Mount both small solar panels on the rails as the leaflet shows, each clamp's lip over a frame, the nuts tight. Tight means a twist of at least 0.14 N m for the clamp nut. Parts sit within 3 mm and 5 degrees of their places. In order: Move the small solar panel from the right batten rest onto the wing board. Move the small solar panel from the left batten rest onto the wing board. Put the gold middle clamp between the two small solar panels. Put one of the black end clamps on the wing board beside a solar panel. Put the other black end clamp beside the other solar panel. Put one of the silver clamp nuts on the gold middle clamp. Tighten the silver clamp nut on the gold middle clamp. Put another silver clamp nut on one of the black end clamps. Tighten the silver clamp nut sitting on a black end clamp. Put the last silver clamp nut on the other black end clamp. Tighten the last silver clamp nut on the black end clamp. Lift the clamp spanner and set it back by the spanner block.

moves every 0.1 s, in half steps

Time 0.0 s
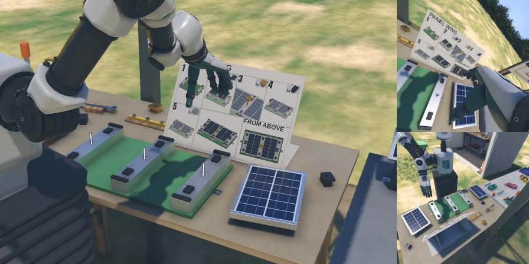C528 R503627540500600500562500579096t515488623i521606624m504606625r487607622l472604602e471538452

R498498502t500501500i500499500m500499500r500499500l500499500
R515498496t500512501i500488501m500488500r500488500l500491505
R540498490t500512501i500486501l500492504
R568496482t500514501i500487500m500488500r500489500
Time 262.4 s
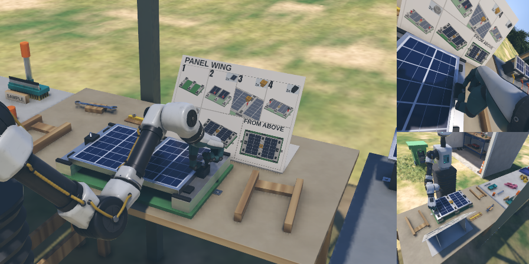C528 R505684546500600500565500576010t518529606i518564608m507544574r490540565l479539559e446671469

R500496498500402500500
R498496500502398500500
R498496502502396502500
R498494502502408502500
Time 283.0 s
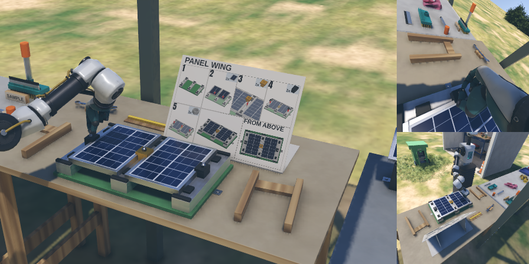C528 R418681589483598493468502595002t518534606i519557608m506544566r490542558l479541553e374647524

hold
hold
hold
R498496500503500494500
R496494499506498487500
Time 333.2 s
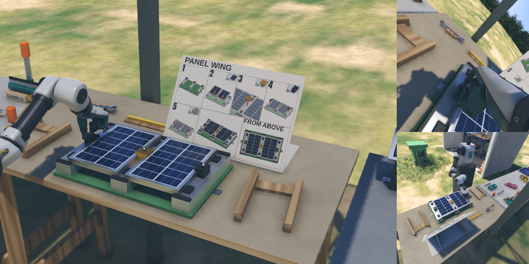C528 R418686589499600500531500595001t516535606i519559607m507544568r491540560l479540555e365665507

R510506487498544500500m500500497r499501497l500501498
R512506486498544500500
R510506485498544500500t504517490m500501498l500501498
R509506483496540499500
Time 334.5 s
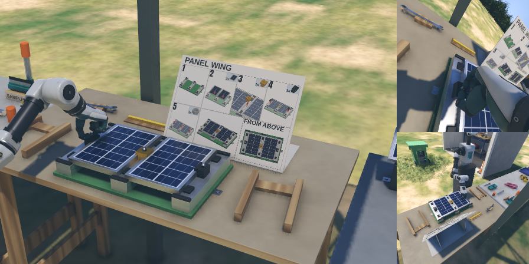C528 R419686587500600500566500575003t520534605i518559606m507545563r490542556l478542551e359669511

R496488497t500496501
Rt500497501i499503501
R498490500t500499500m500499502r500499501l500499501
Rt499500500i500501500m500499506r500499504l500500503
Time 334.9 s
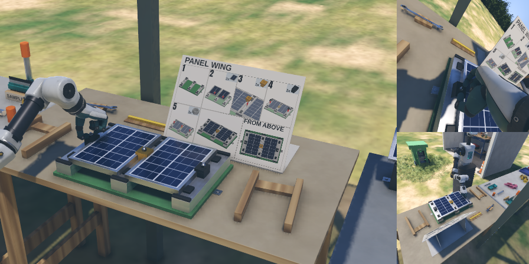C528 R419685587500600499566501575010t520530607i518564607m507545563r490542557l478541551e359669511

R496494499t498500500m500498507l501498505
Rm500499507r500499507l500499503
Rm499500506l501498503
Rr500500504l501499503
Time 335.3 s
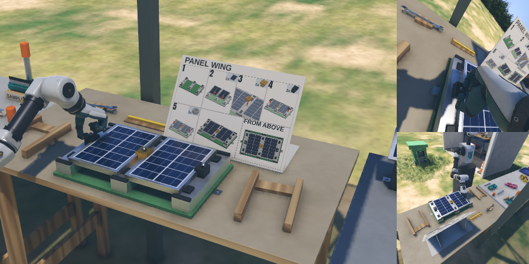C528 R419685587500600499566501575009t518530606i518564607m507543572r490540564l478540556e359669511

Rr500500502
hold
R498496500500492500500l500500501
R496496501502476500500l500500501
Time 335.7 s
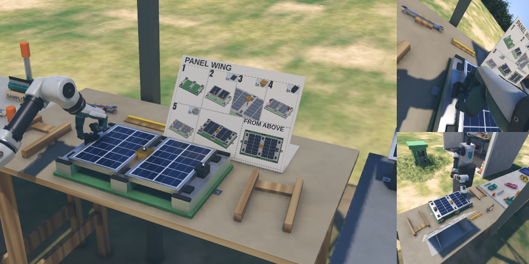C528 R419685587500600499566501575009t518530606i518564607m506543574r490540566l479539558e359669511

R496494501502464500500
R496494501502460500500
R496496501500460498500
R495496503500460498500
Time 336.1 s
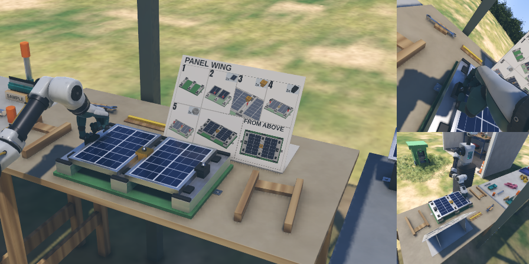C528 R419684588500600500544500590009t518530607i518564607m506543574r490540566l479539559e363666508

R493496503502468500500
R496494501502482500500
hold
hold
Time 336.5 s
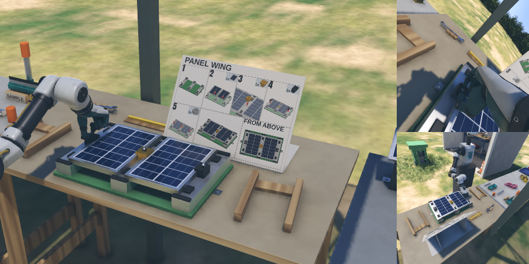C528 R418684588500600500530500595009t518530607i518564607m506543574r490540566l479539559e365665507

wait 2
R498500500
R496508499
R496512499498502502500
R496510499
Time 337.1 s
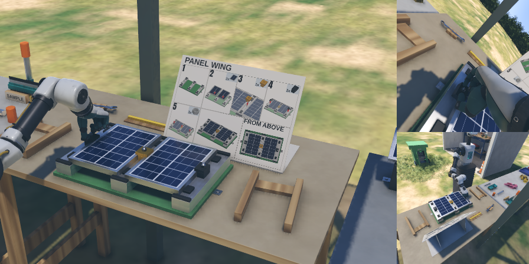C528 R418686588500600500530500595009t518530606i518564607m506543574r490540566l479539559e365665507

R496508499t500505500i500496501
R496506499500500500500
Ri500496501
Ri501496501
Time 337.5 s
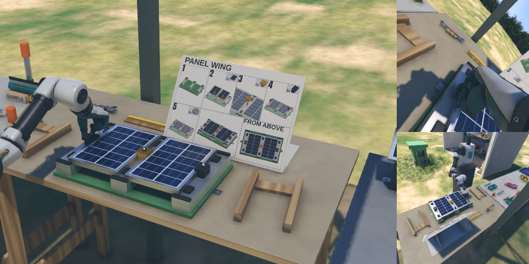C528 R418686589500600501531499595004t518534606i518561607m506543574r490540566l479539559e365665507

Rt500497500i501496500
Ri500496500
Rt500501499i500498499
Rt501510496i501492496m500500498r500501498l500501498
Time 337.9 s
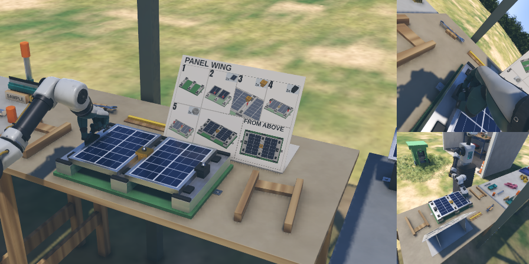C528 R418686589500600501531499595004t518532606i518558607m506543574r490540566l479539559e365665507

Rt502516493i503487493m500500497r500500497l501500497
Rt502517492i503485492m500500497r500500497l501500497
R497506495498508500500t502517491i503484491m500500497r500500497l501501498
R497506493498524500500m500500497r500500497l500500498
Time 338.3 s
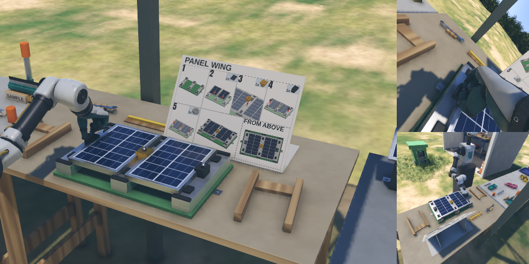C528 R418686589500600501532499595001t518535606i519559607m506543570r490540562l479539556e365665507

R497506493498536502500m500500497r500500497l500500498
R497506491498542502500m501500497r500500497l500500498
R497506491498544502500
R498506489498544500500m500500497r500501497l500501498
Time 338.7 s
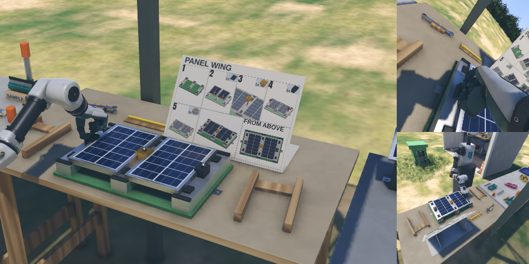C528 R418686589500600501555500584001t516535606i520559607m507543566r490540559l479540553e360668509

R498506489498544500500
R498506488498544500500
R500508486498544502500t506516490m500501498r499501499l500501499
R501508484496546501500
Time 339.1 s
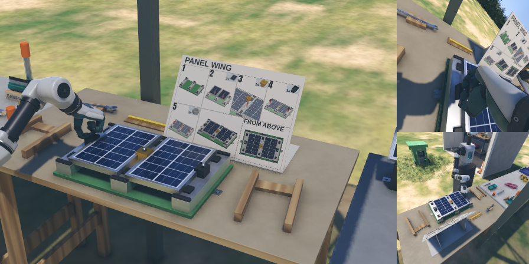C528 R418686589500600502574499568001t514535606i520559607m506543564r490541557l479541552e355671514

R501508482496546501500
R503508478496544499500t507516490m500501500r500502499
R504508474498542500500t505516490
R503506470496540501500
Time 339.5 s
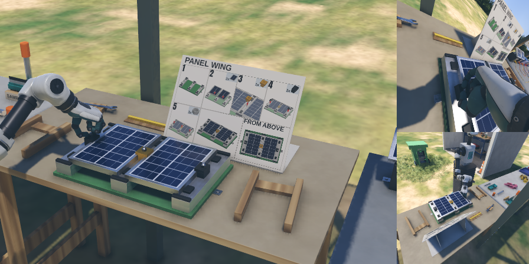C528 R417686589500600502589499545002t515535606i521559607m506545563r490543556l478541551e351672520

R503506470496532501500
R503506468496520501500
hold
hold
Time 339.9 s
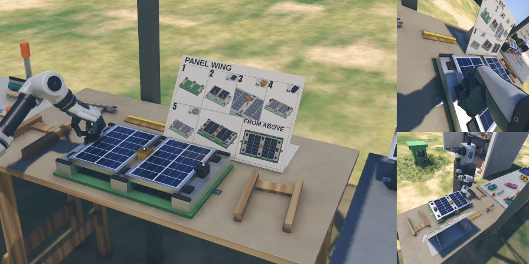C528 R417686589500600502595500530000t517537605i521559607m506545563r490543556l478541551e349672522

R501506480t502511494i500486493
R498506489t501504498i500495498
R497506493t499499500i499501500
R497506495t499496500i499503500
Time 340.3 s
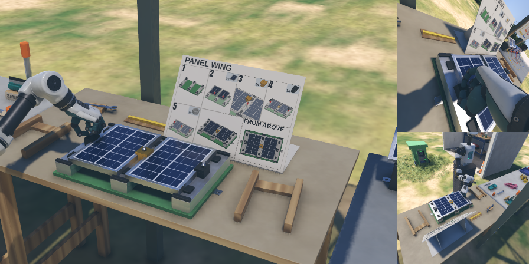C528 R417685589500600501596500529000t518537605i522559607m506545563r490543556l478541551e348672524

R499500494t499494500i499504500
R499492494
hold
hold
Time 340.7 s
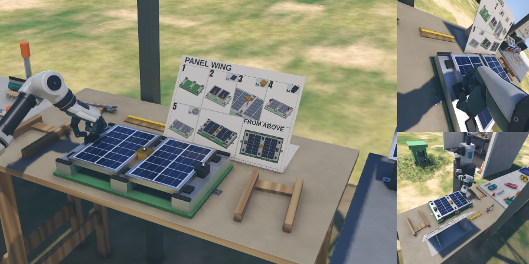C528 R417685588499600500596501528008t516532605i521564607m506545563r490543556l478541551e348671524

R496494501t501499501i499500501m500499503r500498502l500499502
Rt501498501i498501501m500500506r500497504l501497503
Rm500500506r500498507l501498505
Ri498501500m500500506
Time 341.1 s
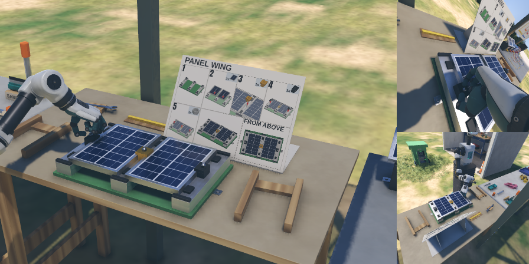C528 R417685589499600500596501528009t517530606i519564608m506545568r490540560l479539554e348671525

Rm500499505r500499503l500500502
Ri499500500m500499504r500500502l500500502
Rr500500502
R498488500r500500502
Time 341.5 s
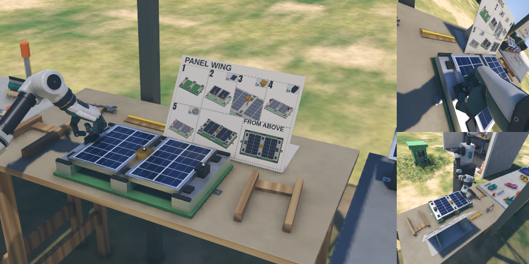C528 R417685589499600500596501528009t517530606i518565608m506544573r490540564l478539557e348671525

R498472500r500500502l500500502
R498458500
R496458499
R496470499
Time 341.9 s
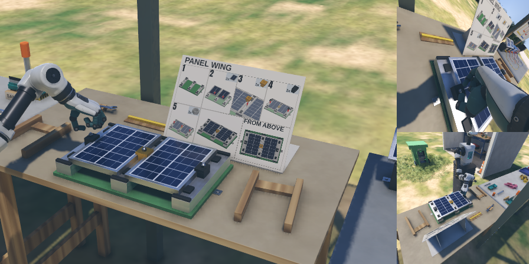C528 R417679589499600500596501528009t517530606i518565608m506544574r490540566l478539559e349670527

R498482500
hold
hold
hold
Rt500499502i499501502
